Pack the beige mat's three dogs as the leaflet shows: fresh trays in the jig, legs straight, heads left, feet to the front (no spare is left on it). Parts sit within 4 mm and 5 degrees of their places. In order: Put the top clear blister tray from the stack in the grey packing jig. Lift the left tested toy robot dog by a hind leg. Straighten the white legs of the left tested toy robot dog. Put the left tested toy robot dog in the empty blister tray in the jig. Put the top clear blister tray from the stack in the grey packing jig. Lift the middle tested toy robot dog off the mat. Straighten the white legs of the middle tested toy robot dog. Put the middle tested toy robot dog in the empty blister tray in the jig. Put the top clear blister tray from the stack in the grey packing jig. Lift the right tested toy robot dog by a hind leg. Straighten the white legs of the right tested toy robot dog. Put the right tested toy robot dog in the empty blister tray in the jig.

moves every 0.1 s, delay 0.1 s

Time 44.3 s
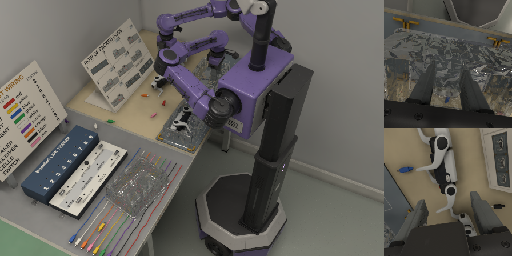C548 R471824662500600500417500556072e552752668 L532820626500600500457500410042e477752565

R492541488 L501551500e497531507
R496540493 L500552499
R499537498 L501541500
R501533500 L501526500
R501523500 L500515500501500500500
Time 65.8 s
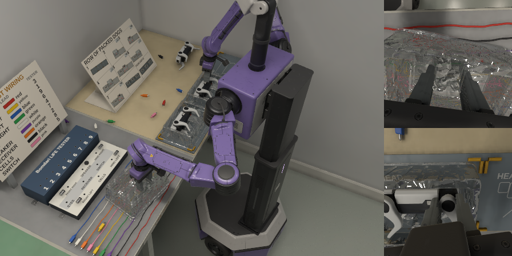C548 R523839644496600502527500596031e581728670 L455839478500600500439500421041e532779444

R500462502e525489497 L498443508500499500500
R495449513500503500500e533488498 L490453526500496500500
R490449528500507500518e531493500 L482468546500492500500
R481464548500512499500e518501505 L474484564500489499500
R475482563499515498500e504509508 L471494573500488499500
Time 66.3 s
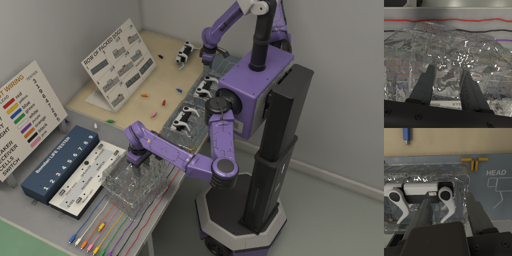C548 R522826647495600502530499595060e590725670 L453819484499600500442499419041e526770443

R472496573499517498500e492515511 L471499577501487500500
R472501577499518499500e485517510 L474501579501487501500
R473502577500518499500e480518510 L478501580501486501500
R473502577500518499500e475519508 L482501580501485501500
R472503577500518499500e470522507 L486501581501485500500
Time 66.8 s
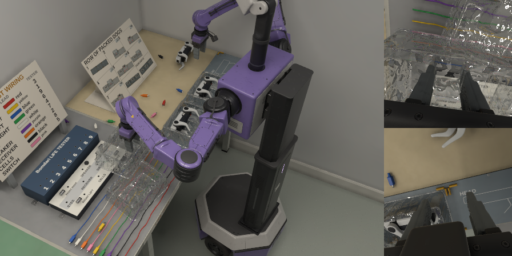C548 R511822675498600501551500586060e588730673 L442818514500600499458499409041e496768450

R471503578500518499500e466525506 L490501582501484500500
R471503578500518500500e461529504 L498502583500484500500
R472502576500518500500e457534502 L507501582500483501500
R475502566501516500500e458537500 L518501580500482501500
R479501554501513500500 L524500573501482501500
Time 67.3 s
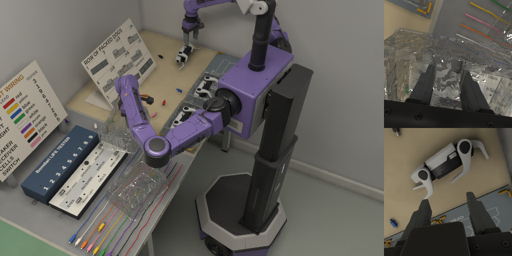C548 R500823706500600500571500571060e574741676 L439819547501600499479499402041e470774470

R487501534501508500500 L521500552501487501500
R493501518 L512500528
hold
R499499500
hold
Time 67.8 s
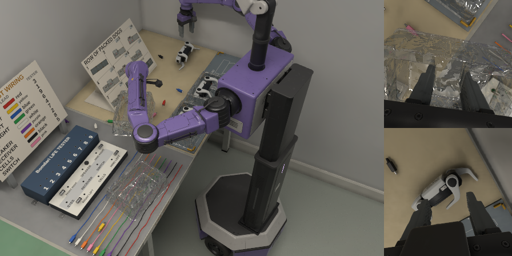C548 R495823721500600500578500562060e564751675 L446819567500600500495500400041e460775485

L500500500
R501506502500501500488 L502500511500497500500
R502514505 L505500528500493500500
R503525508 L511500548500488500500
R503533511 L518501564500484500500e481497559
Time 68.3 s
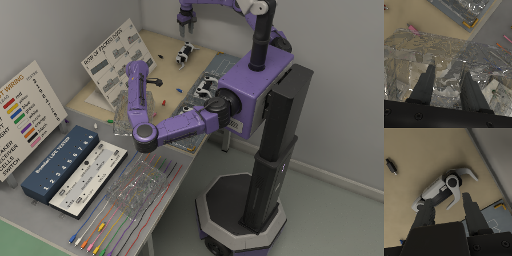C548 R495824720500600500579500562048e564751675 L446819569500600500498500400041e459775487

R503539511 L525501567500483500500e485496561
R502543507 L528501560500484500500e489496556
R501537503 L525499543501488501500
R501525499 L516501523
L507499509
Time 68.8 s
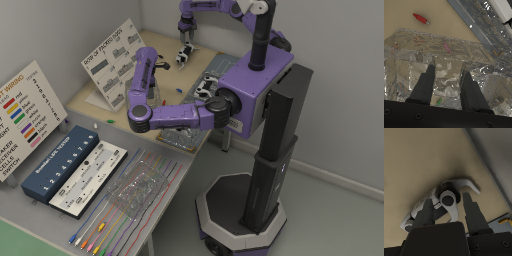C548 R496840724500600500579500561048e561761676 L455820593500600499519499402041e454774510

hold
R500500500500500500460
R500501500500500500460
R500501501500500500469
R500501500
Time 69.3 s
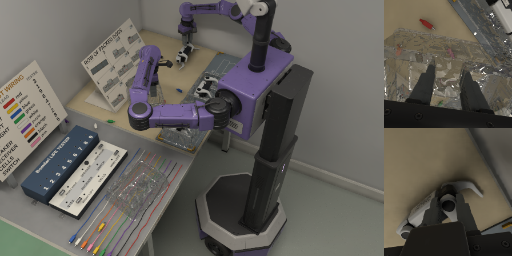C548 R496842724500600500579500561027e561762676 L457819595500600500522500402041e454773512

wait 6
L499500501
hold
hold
hold
R500488500
R500473500
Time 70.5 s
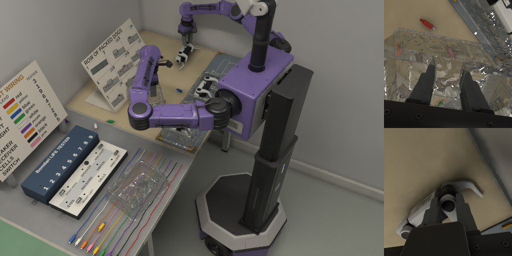C548 R496842724500600500579500561027e561762676 L457819595500600500521500402041e454773512

R500453499
R501440496500499501500
R503435486500498500500
R505437475500497500500
R507446460499495500500e529453497
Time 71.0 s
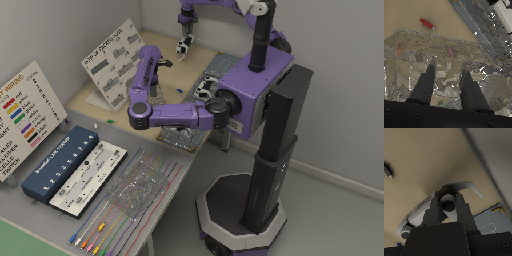C548 R496823722500600501578500562027e564752676 L457819596500600500521500402041e454773512

R509456449499494500500e533455496 Le500502500
R511463440499492500500e534459494
R511467436499492500500e531463490
R512469435499492500500e528467488
R511471434499492499500e525470487
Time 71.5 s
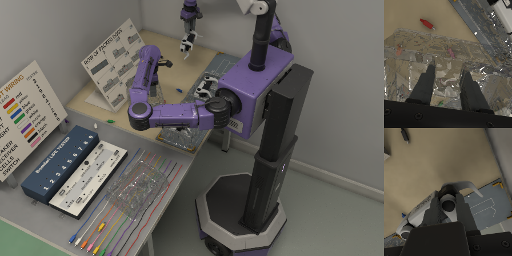C548 R500806701499600501572500569027e576734673 L457819596500600500521500402041e454774512

R512473434499492499500
R512474433499492499500 L500499503
R512476433499491500500 L500500518
R512478432499491500500 L500500536
R512480432499491500500e513482483 L502500556e503500556
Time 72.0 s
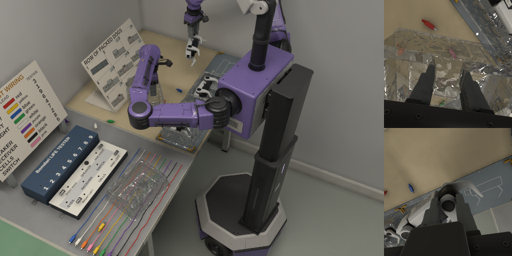C548 R504796674499600501564499577027e585723667 L456819598500600500521500402041e453774513

R512482432499492499500e510483482 L505500569e508501567
R512485431499492499500e507484482 L513500574e514501573
R512486430499491500500e504484481 L522499574501499500500e521499572
R511487430499491500500e503485480 L532499570e526498568
R511488433499491500500e501487481 L540499565e530497563
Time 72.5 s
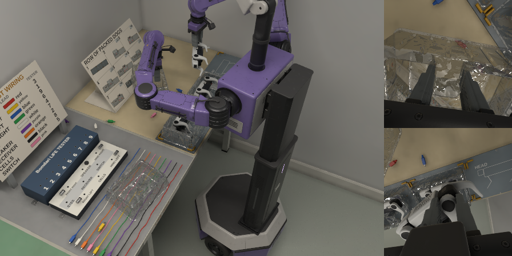C548 R509789647499600501554499584027e590715659 L461819625501600499522499402041e457773539

R510491443499493500500e498492488 L542500555e530497554
R509493455499494500500e497497496 L538499544e527498543
R505496472e497501501 L526499528
R503498485e498502502
L504500505
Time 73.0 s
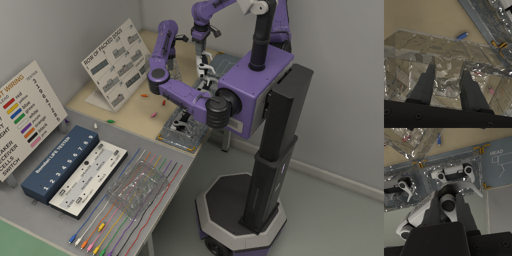C548 R512786628499600501546500589027e589712655 L475819644500600499522499403041e469772560

hold
hold
hold
R500499500 B500500497
B499500488
